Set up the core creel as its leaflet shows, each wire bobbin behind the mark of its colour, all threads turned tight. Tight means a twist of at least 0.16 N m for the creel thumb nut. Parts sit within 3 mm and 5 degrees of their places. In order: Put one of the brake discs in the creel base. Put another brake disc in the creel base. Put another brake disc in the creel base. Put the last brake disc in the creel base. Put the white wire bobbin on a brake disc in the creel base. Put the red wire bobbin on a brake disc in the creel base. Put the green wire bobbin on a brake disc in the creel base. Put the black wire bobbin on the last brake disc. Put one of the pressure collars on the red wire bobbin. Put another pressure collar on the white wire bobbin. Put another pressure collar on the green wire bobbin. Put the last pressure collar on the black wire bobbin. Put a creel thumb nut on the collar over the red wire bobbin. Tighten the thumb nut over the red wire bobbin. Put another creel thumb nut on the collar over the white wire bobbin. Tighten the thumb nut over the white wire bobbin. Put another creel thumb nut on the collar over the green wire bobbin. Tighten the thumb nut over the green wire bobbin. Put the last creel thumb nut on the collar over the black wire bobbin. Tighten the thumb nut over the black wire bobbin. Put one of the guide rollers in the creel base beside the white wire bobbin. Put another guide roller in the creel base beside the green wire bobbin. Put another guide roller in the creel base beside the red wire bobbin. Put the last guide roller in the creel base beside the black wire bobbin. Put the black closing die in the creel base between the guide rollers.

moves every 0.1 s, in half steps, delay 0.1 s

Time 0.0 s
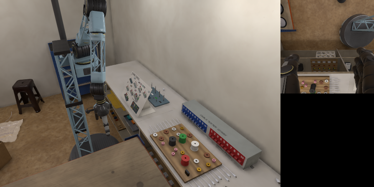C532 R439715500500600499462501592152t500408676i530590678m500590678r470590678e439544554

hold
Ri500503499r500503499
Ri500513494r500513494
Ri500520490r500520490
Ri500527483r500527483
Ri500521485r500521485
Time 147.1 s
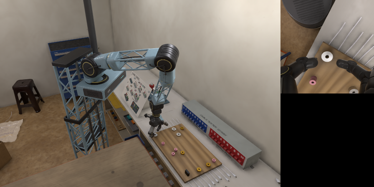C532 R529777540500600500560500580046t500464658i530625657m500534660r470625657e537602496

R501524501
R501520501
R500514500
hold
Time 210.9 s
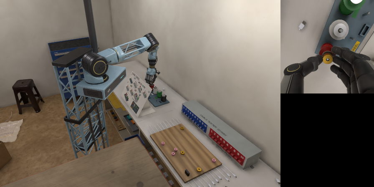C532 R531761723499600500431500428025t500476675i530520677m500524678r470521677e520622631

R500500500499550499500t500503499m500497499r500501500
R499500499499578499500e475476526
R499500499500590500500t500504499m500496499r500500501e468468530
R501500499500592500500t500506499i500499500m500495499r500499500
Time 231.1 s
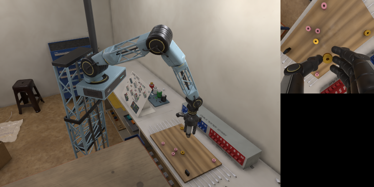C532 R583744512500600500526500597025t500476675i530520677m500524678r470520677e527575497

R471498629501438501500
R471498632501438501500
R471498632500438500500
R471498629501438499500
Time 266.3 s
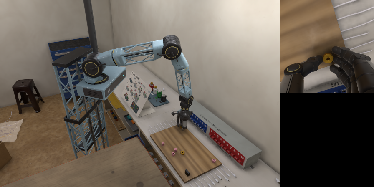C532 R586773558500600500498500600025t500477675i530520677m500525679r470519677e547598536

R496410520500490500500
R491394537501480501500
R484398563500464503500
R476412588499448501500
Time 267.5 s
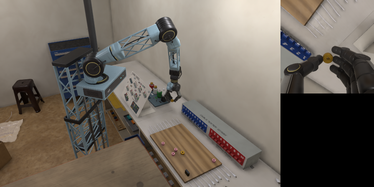C532 R569744618500600500404500529025t500476676i530520677m500524678r470519677e541580558

R463500630503422500500t500505499r500499500
R464498631503420500500
R463500633501420499500
R464500631501424499500
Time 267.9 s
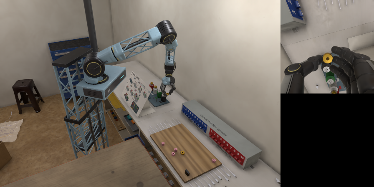C532 R561744646500600500404500472025t500476676i530519677m500524678r470518677e542589571

R463502630501434499500
R462504627503446500500
R463512623503464500500e492554578
R470520610501480499500e488554577
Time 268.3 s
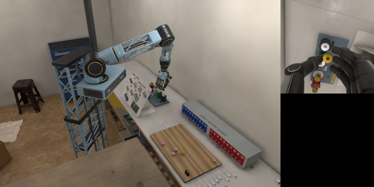C532 R553745673499600500423500436025t500476676i530519677m500524678r470518677e541599587

R478532579
R485538551
R493534520
R498526506
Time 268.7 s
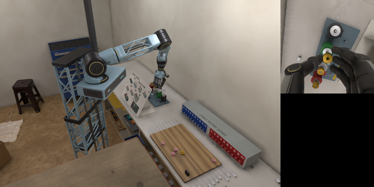C532 R550752685500600500425500434025t500476676i530519677m500524678r470518677e539608598

R500514500
hold
hold
R500498497
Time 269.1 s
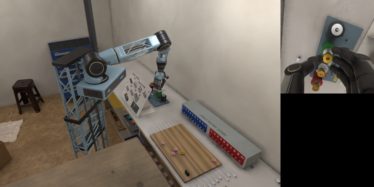C532 R550754686500600501425500434025t500476676i530519677m500524678r470518677e539609598

hold
R500500497500498500500
R499502499t500508498i500498500m500491497r500498500
R496508499
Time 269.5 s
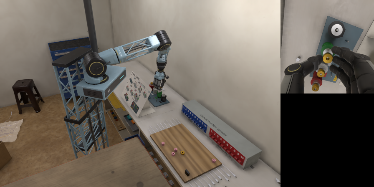C532 R550754685500600501425500433024t500477676i530519677m500524678r470518677e539609598

R494516500i500498500m500490497
R497520500t500508498i500498500m500489497r500498500
R500520500
R500516500
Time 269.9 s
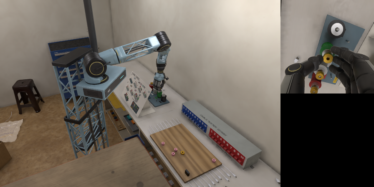C532 R549758685500600500425500433024t500478676i530517677m500525679r470515677e539612599

R499512499500520500500t500506498m500490497
R499504499499552501500t500505498i500501500m500491497r500501500
R500502497499578501500t500504498m500492498e479470532
R501502496497590500500i500502500r500502500e461450556
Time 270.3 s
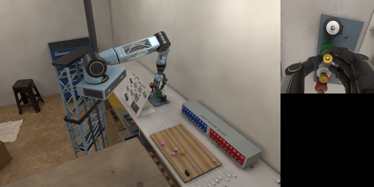C532 R549760685499600501408499461024t500476676i530517677m500524678r470516677e537610603

R503500497499596499500t500506498i500501500m500492498r500501500
R503500497499598499500t500509498i500499500m500491498r500499500e466466545
R501500496499598501500t500510497m500490497
R501500496497596500500
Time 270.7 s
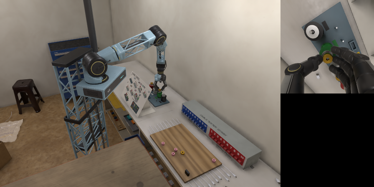C532 R550760685499600501404499529024t500477676i530517677m500524679r470516677e530602613

R501502496497598500500t500508497m500490497
R500500494499600499500t500507498
R498500496499602499500t500506498m500491497
R498502496497604500500t500505499i500501500m500491498r500501500
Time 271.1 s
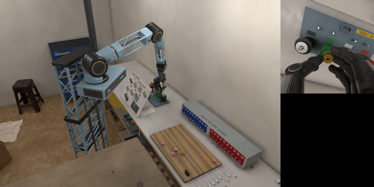C532 R550760685500600501448499586024t500478676i530516677m500525678r470515677e524598620

R498502496497606500500
R498500496499608499500t500504499
R498500496499612499500
R498502496499614501500
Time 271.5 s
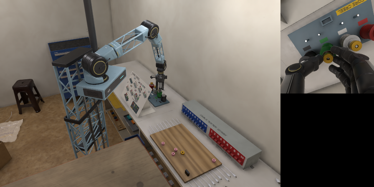C532 R550760684500600500525500597025t500477676i530517677m500525679r470516677e517595628

R500502497499614501500
R500502497499614499500
R497500497499614499500m500490497
R496500502499614499500
